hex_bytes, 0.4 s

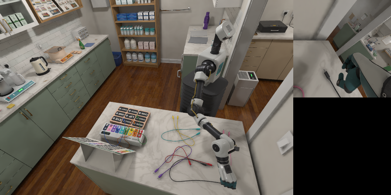R 371 948 256, -6 98 -18, 22 -16 -96, 6, tips 18 32 107, 18 62 108, 6 43 74, -10 40 66, -22 40 59. Base. Camera 1898, -6 68 73, 100 9 0

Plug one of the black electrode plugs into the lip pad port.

7C676B8FD93E86BB2CF03800800800800800800800800800800800800800800800800800800
